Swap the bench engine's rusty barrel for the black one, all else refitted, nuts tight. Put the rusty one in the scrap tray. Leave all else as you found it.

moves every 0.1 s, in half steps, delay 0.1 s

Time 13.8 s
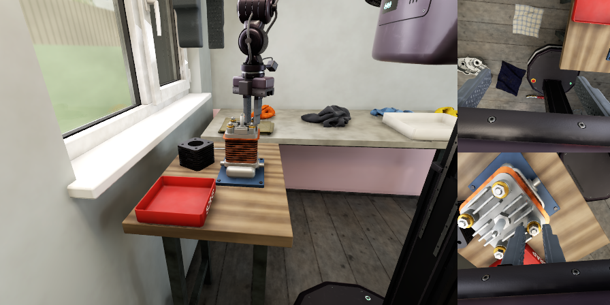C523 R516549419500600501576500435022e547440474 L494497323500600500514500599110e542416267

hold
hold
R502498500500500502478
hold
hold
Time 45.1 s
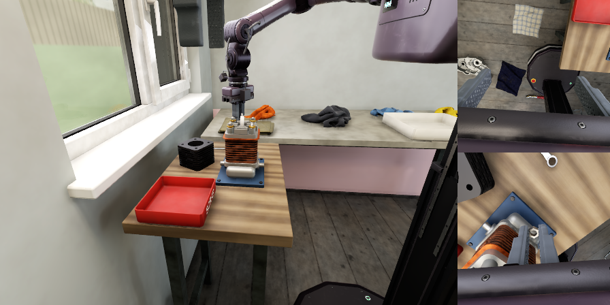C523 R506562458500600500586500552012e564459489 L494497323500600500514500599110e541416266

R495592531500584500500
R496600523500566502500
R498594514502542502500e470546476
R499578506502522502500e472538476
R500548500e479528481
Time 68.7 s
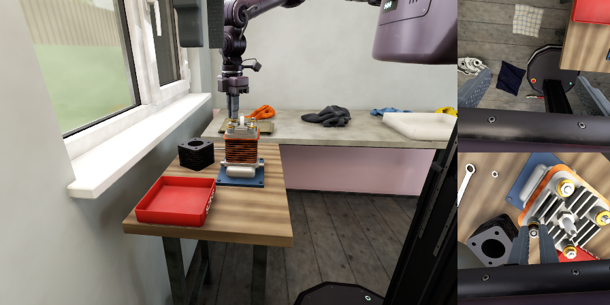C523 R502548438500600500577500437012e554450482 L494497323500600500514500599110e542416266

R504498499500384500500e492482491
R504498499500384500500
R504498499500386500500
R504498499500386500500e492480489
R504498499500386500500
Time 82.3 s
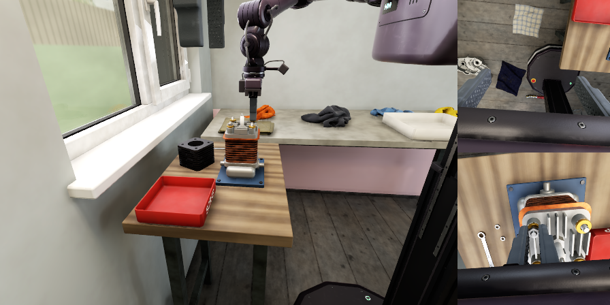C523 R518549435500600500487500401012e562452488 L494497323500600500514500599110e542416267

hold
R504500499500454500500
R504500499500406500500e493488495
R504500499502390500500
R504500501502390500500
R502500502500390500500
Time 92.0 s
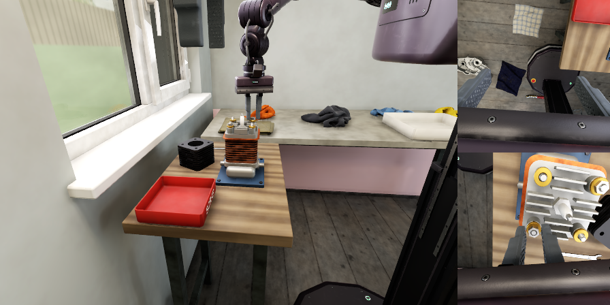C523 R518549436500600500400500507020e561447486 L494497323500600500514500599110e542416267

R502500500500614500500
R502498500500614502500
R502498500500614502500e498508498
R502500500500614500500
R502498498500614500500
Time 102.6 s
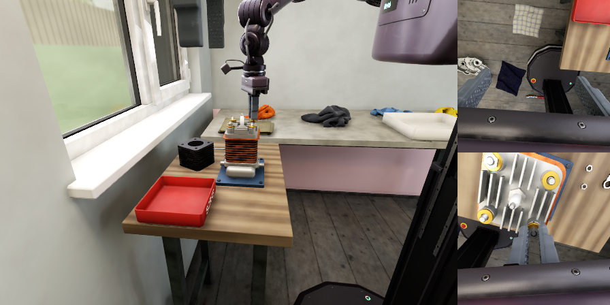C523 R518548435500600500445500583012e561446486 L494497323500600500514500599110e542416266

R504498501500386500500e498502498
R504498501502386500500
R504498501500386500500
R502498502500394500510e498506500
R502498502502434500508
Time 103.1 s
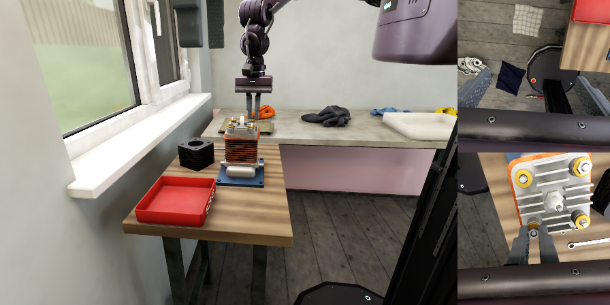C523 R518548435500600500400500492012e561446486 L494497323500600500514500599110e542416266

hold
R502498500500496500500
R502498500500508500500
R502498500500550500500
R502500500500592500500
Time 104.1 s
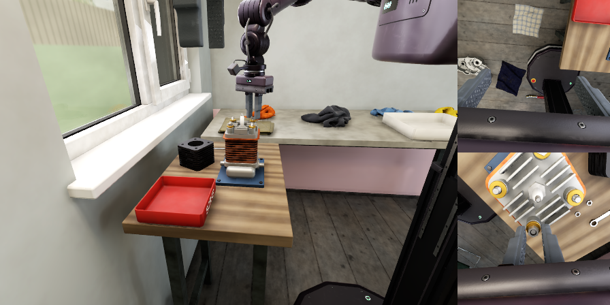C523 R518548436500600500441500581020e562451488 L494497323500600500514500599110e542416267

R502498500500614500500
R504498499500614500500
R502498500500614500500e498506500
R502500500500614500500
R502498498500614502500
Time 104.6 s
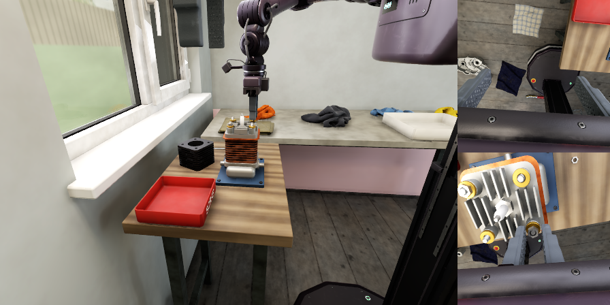C523 R518548436500600500544500590020e562453488 L494497323500600500514500599110e541416267

R502498500500614500500
R502498500500616500500e495506497
R504500499500614500500
R502498498500614500500e493492495
R502500500500614500500
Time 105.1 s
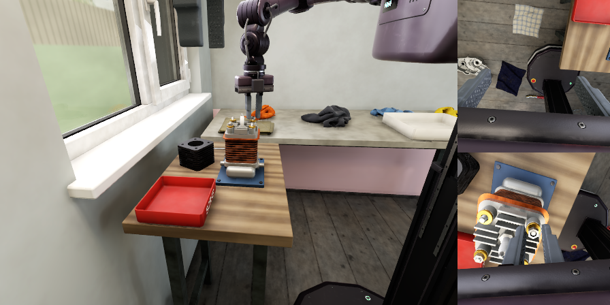C523 R518548436500600500600500502020e563455489 L494497323500600500514500599110e541416267

R502498500500614500500e495498497
R504498499500614500500
R502498500500614500500
R502500500500614500500e493494495
R502500500500614500500
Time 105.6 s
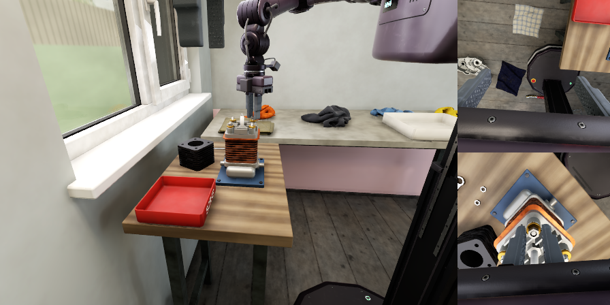C523 R518548436500600500548500412020e563455489 L494497323500600500514500599110e541416267

R502498500500614500500e498502498
R502498500500606500480
R502498500500566500500
R502498500500524500500
hold
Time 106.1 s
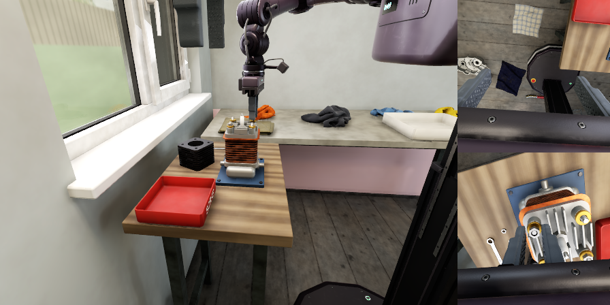C523 R518548436500600500467500406020e563456489 L494497323500600500514500599110e542416267

hold
hold
R504500499500492500500
R504498499500454500500
R504498499500412500500e493490495
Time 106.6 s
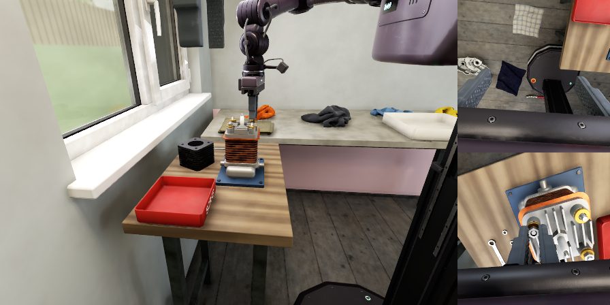C523 R518548435500600500473500404012e563456489 L494497323500600500514500599110e542416267

R504498499500394500500
R502498502500390500500
R502498502500390500500e493488495
R502498502500390502500
R502498502500390502500
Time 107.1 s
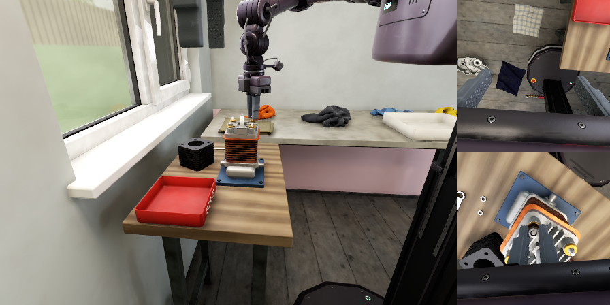C523 R518548435500600499567499426012e563453488 L494497323500600500514500599110e542416267

R502498502502392500500e489488492
R502498502502392500500
R502498502500390502500
R502498502500390502500e495488495
R502498502500390500500
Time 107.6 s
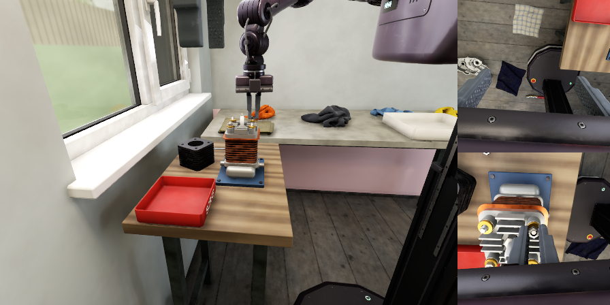C523 R518548435500600500598500521012e562450488 L494497323500600500514500599110e541416267

R502498502500392500500
R502498502500392502500e492486491
R502498502500390502500
R502498500500390500500
R502498500500392500500
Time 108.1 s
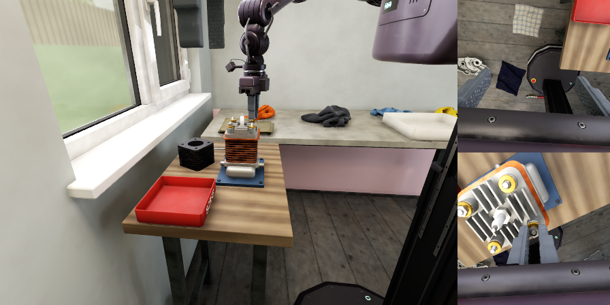C523 R518548435500600500531500595012e561447487 L494497323500600500514500599110e542416267

R502498500500392500500e493484493
R502498500500390500500e495492497
R502498500500390500500
R502498500500390500500
R502498500500390500500
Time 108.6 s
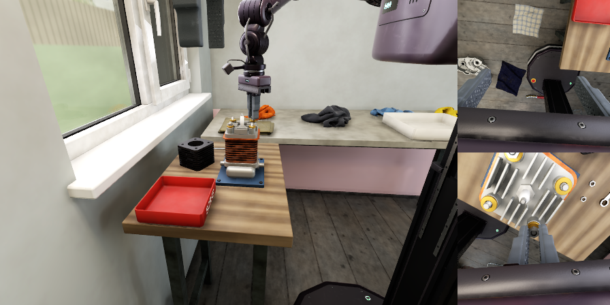C523 R518548435500600500426500568012e560445486 L494497323500600500514500599110e542416267

R502498500500390500500e501510504
R502498500500398500500
R502496502500438500500
R502492500
R504494499500498500500
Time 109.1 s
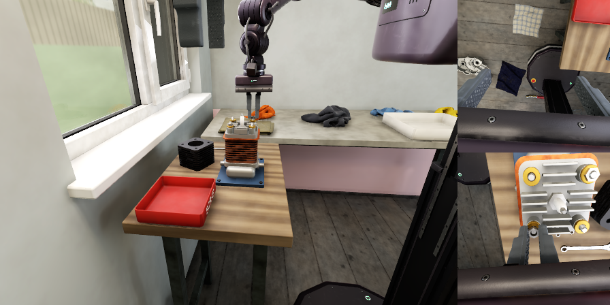C523 R518547436500600500400500505012e561445486 L494497323500600500514500599110e542416267

R502496500
hold
hold
R502492500
R502484500500504502500
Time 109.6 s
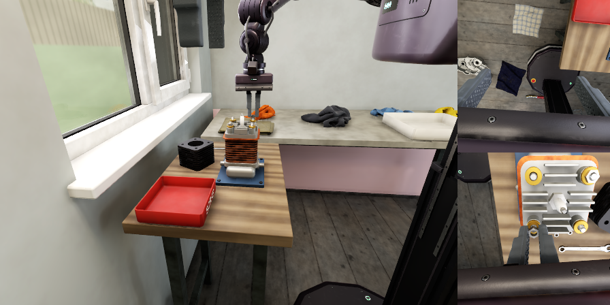C523 R518546436500600500400500505012e561445486 L494497323500600500514500599110e542416267

R493480507500528502500
R482482517500554500500
R474492526500576498500
R469504531500592500500
R467514532500598502500e491512497
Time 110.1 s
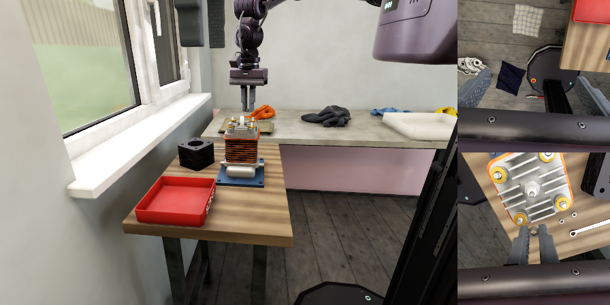C523 R512544441500600500418500557012e562447487 L494497323500600500514500599110e542416267

R467518532500598502500e489512496
R466522530500598500500e485516494
R466526530500598500500e483520493
R469530531500598500500e483522493
R469532531500600502500
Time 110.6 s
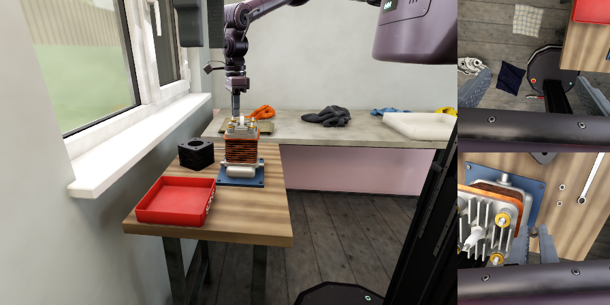C523 R502552451501600500508500600012e559451486 L494497323500600500514500599110e542416267

R467536532502600502500
R467540532500598500500
R466546530500598500500
R469552531500598502500
R469562531502596502500e470540476
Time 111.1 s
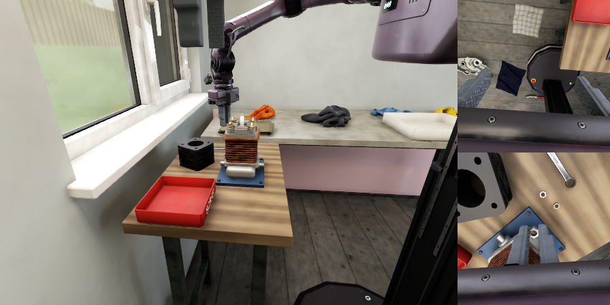C523 R492565460500600500586500552012e555461483 L494497323500600500514500599110e542416266

R468572529502592500500
R472582525500582500500
R477590522500570502500
R486584514500546502500
R495570505500522502500
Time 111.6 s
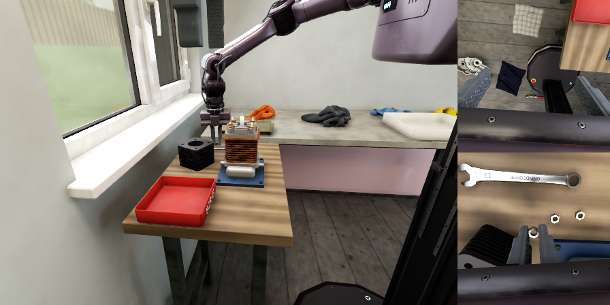C523 R485587465501600500600499494012e547476475 L494497323500600500514500599110e542416266

R500546500500508502500
R502524500500502502510
R502508500
hold
hold
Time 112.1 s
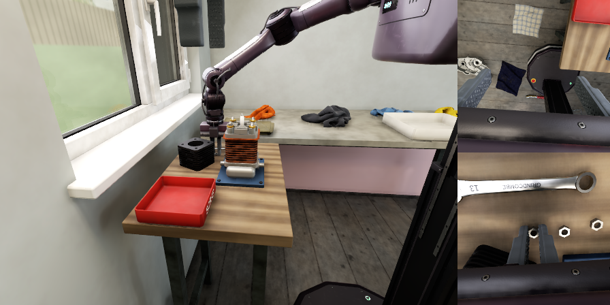C523 R485594466500600500599500490022e546480472 L494497323500600500514500599110e542416266

hold
hold
hold
hold
R502486500
R502468500
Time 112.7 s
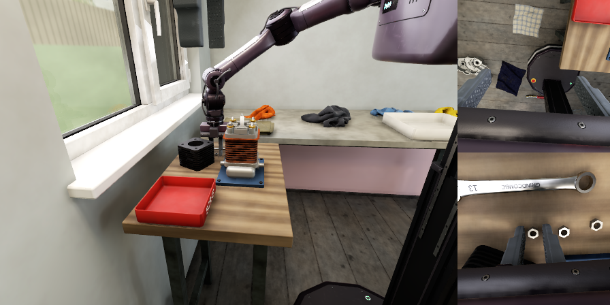C523 R485593466500600500600500490022e546480472 L494497323500600500514500599110e542416266

R503440495500504500500
R506414489500510500500e506454523
R509400480500520500500
R513398470500530500500
R517402457500542498500
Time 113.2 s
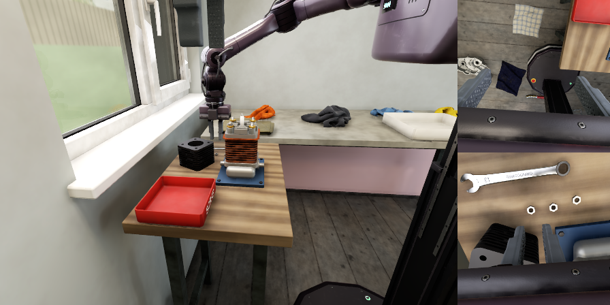C523 R487568461499600500596501472022e551468480 L494497323500600500514500599110e542416266

R520406446500554498500
R522414436500566500500e496464503
R525422427500574500500e487452496
R527434419500582498500e484456486
R531444414500588498500e476452479
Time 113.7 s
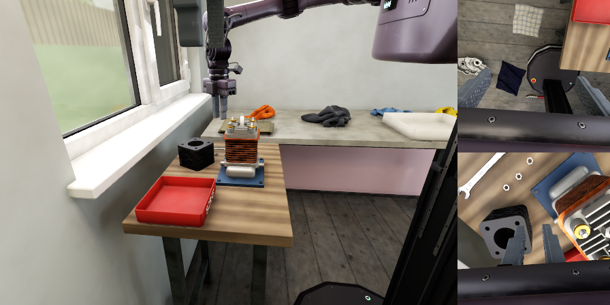C523 R492548444499600500563501422022e552458482 L494497323500600500514500599110e541416266

R532460410500594498500e474464476
R532474408498596500500e471488472
R528500425498580500500e471502472
R520522446498558500500e474494474
R514536471500532498500e478492477
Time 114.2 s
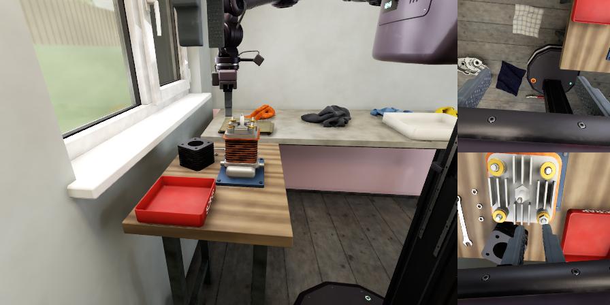C523 R499545422499600500492500400022e545452475 L494497323500600500514500599110e541416267

R505534491500512498478e485500484
R500520500498502500500
hold
hold
hold
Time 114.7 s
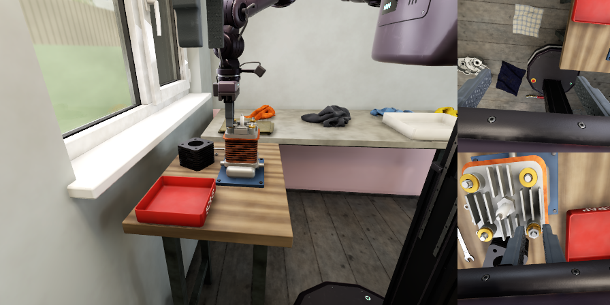C523 R500549421500600500487500401015e544453474 L494497323500600500514500599110e542417267

hold
hold
hold
R502498500500454500500
R502498500500406500500
R502498500500390500500e492480489
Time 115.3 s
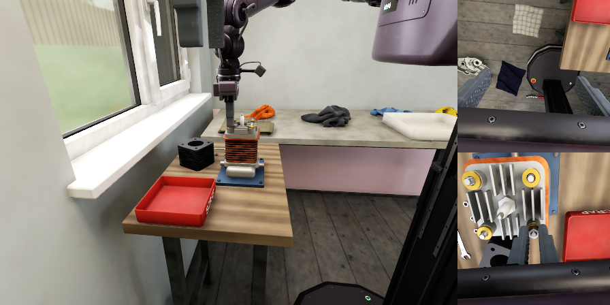C523 R500549421500600500511500401012e544452473 L494497323500600500514500599110e542417267

R502498500500390502500
R502498500500390502500
R502498500500390500500e494478487
R502498500500392500500
R502498500500392502500
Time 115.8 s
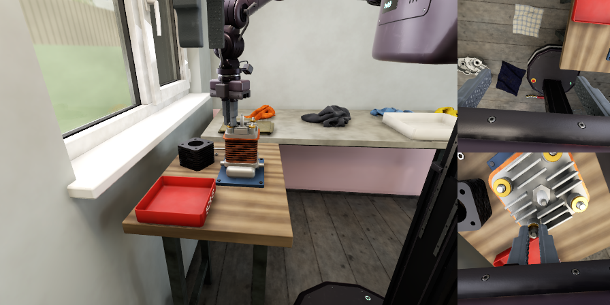C523 R500549421500600500592500460012e543446471 L494497323500600500514500599110e542416267

R502498500500390502500e494476485
R504498499500390500500
R504498499500390500500e497492494
R504498499500390502500
R504498499500392500500e497500496
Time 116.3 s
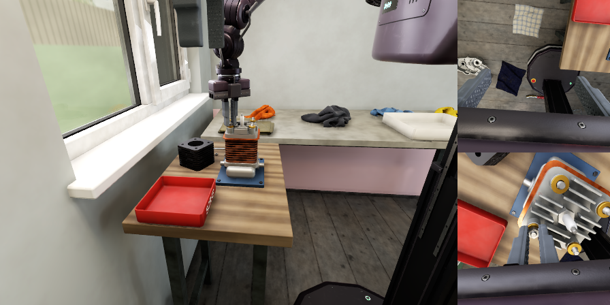C523 R500549421500600500574500567012e542441469 L494497323500600500514500599110e542416266

R504498499500390500500
R504498499500390500500e498504500
R504498499500390500500
R504498499500390500500e497498496
R504498499500390500500e498506500
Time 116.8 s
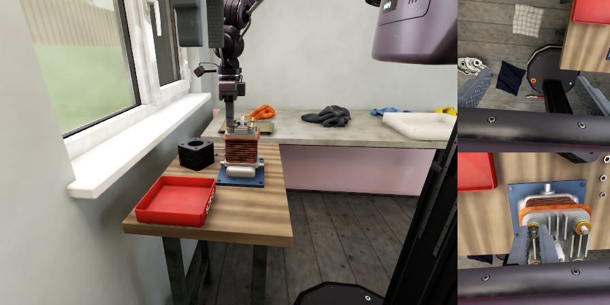C523 R500549421500600500489500599012e542440468 L494497323500600500514500599110e542416266

R504498499500392500500
R504498499500392500500e498504498
R504498499500390500500
R504498501500390500500e498506500
R504498501500390500500
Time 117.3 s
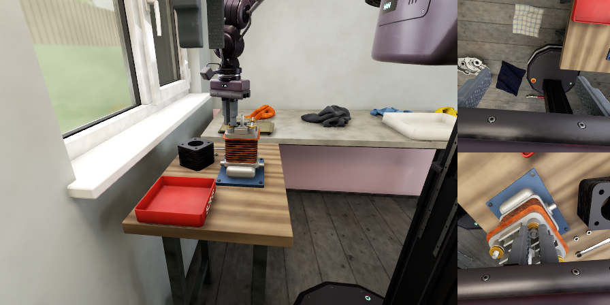C523 R500549421500600500405500530012e543441469 L494497323500600500514500599110e542416266

R502498502500398500510e498504498
R502498502500438500508
R502498502500480500500
hold
R502498502500500500500
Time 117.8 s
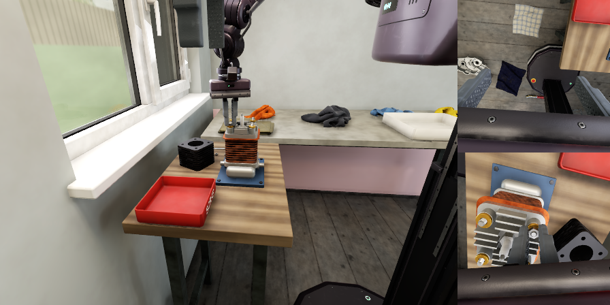C523 R500549421500600500402500482014e543441469 L494497323500600500514500599110e542416266

R502498500
R502498500500508500500
R502498500500548500500
R502500500500592500500
R502500500500610500500
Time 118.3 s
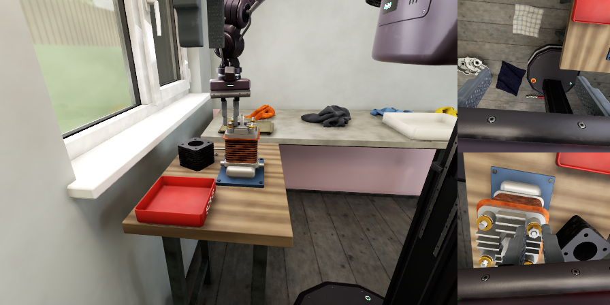C523 R500549421500600500400500507020e543443470 L494497323500600500514500599110e542416267

R502498502500614500500
R504498501500614500500
R504500499500614500500
R502500500500614500500
R500498500500616500500e498516500
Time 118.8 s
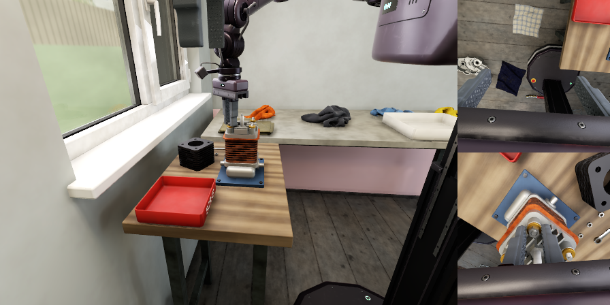C523 R500549421500600500470500595020e544451473 L494497323500600500514500599110e542416267

R502498500500614500500
R504500499500614500500e498506498
R504500501502614500500e495498495
R502498500502614500500
R502498500500614500500e498502498
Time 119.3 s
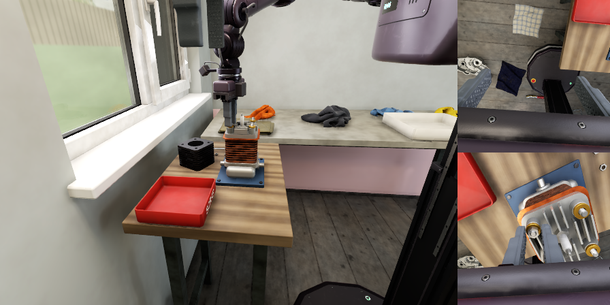C523 R500549421500600500563500578020e544453474 L494497323500600500514500599110e542416266

R502498500500614502500e497496496
R502498500500614500500e498502498
R502498500500614500500e498498498
R502500502500614500500
R504500499500614500500e498502498
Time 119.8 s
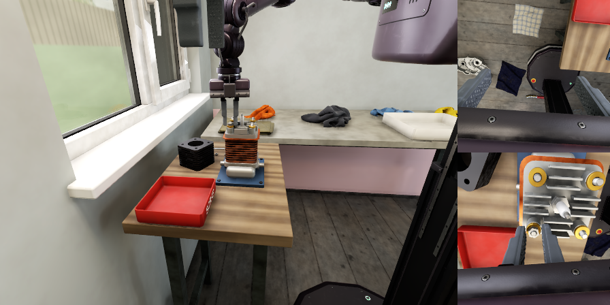C523 R500549421500600500598500480020e544453474 L494497323500600500514500599110e542416266

R502498500500614500500e495496493
R502498500500614500500e498500498
R502498502500614500500e498500498
R502498502500614500500
R502500500500614500500e498512498
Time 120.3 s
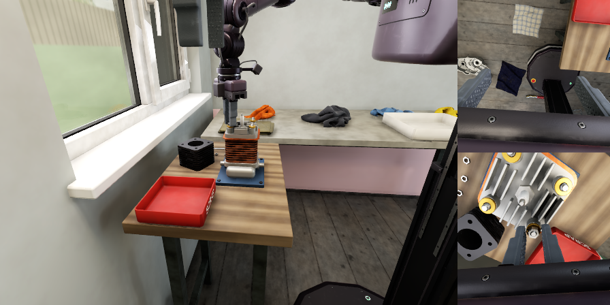C523 R500549421500600500518500402020e544453474 L494497323500600500514500599110e542416266

R504500499500608500480
R502498500500566500500
R502498502500524500500
hold
hold
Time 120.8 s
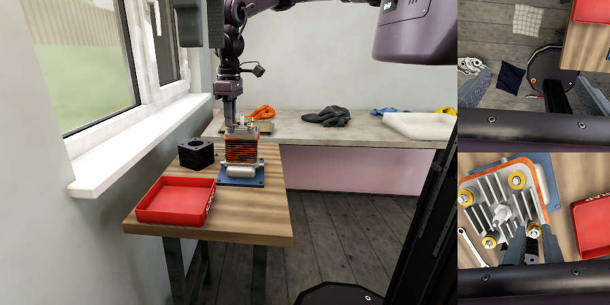C523 R500549421500600500466500406020e544455474 L494497323500600500514500599110e542416267

hold
hold
hold
R504500499500492500500
R504500499500450500500
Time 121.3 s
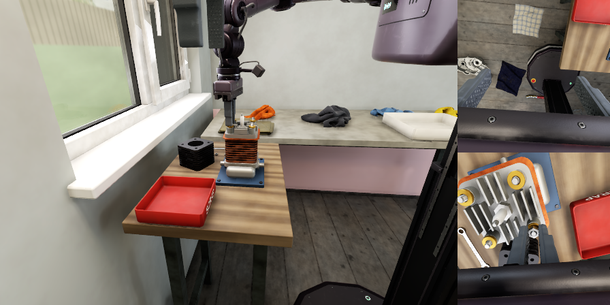C523 R500549421500600500467500406012e544455474 L494497323500600500514500599110e542416267

R504500499500408500500e495482493
R504500499500390500500
R504500499500386500500
R504500499500386500500e494480491
R504500499500386500500
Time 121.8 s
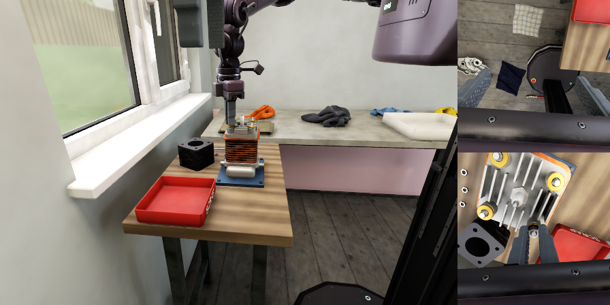C523 R500549421500600500553500415012e544450473 L494497323500600500514500599110e542416267

R504500499500386500500
R504500501500384500500e494478489
R502500502500384500500
R502500500500386500500
R502500500500386500500e494478485
